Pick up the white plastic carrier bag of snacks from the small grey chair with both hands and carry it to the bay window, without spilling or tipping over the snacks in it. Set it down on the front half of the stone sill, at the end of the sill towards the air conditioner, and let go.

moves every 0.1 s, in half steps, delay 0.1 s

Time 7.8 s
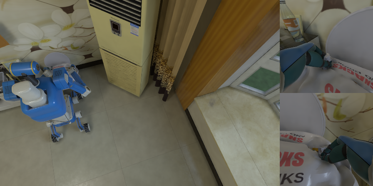C566 R295999550454588510520500598000t514541624i522549625m506552626e363964454 L237993543522581555593500463000t515457625i521450626m504453626e196966445

hold
hold
hold
hold
R500472494502500507500 L497474492504502498500
R501446490504502514500 L496450483507502498500e481498491
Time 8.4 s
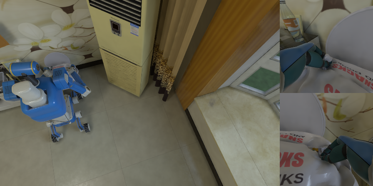C566 R295999550454588510520500598000t514541624i522550625m504552626e363964454 L237993543522581555593500463000t513454624i522452625m503455625e196966445

R503426487506504518500 L491434477510504495500e474496488
R503424484504504520500 L491430474510504495500e472496484
R503420484506506521500 L488432468512506495500e471496475
R503422481504506522500 L486438461512506495500e469496465
R501422480506506524500 L481450449515506495500e461496448
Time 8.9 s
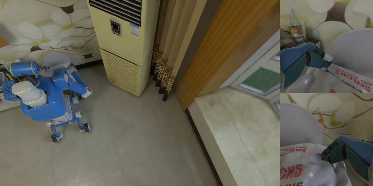C566 R296987547441579515524499597000t514541624i522550625m504552626e367961447 L235977537527575560591500459000t513454624i522452625m503455625e189965439

R503422479506506524500 L479458439517508493500
R503422479506506524500 L479462439517508493500
R503424481506506521500e508492478 L481458446514506493500
R500430487503504515500 L486454464510504495500
R500436494502502507500 L493450481t508462477
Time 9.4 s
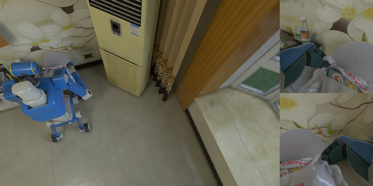C566 R296970543429567521529500596000t514541624i522550625m504552626e368960442 L231968525534566567589500455000t513453624i522452625m503454625e181963426

R500446497502500504500 L498452493e496496517
R501454498 L501456498i495527484e499498526
R500472497 L500472500
R498486499
L500496497
